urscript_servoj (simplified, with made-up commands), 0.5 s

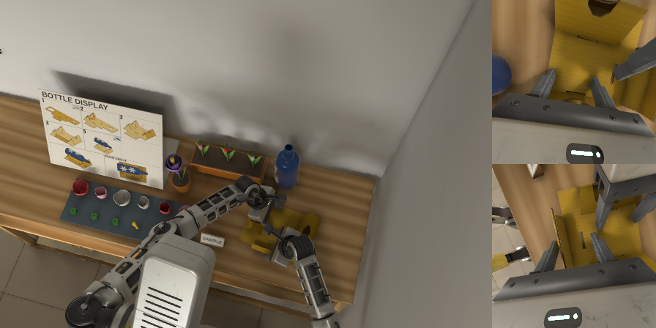R joints 19 33 -26 109 55 -87 -47, 418 -145 46, 15 42 -90, 98 -14 10, 61. L joints 64 -15 -70 26 -99 66 -67, 519 -130 18, -6 -45 -89, -99 14 0, 66. Torso joints 434. Camera 15 -240 1673, 37 14 -92, 26 -97 -4
right: servoj([0.3345, 0.5754, -0.4572, 1.9044, 0.9621, -1.5214, -0.8170])
right: rq_move(113)
left: servoj([1.1215, -0.2600, -1.2208, 0.4454, -1.7332, 1.1515, -1.1607])
left: rq_move(102)
set_torso([0.434])

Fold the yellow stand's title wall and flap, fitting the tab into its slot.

right: servoj([0.3191, 0.5844, -0.4561, 1.9205, 0.9211, -1.4672, -0.8389])
right: rq_move(115)
left: servoj([1.1178, -0.2935, -1.2176, 0.3692, -1.7294, 1.1384, -1.2021])
left: rq_move(100)
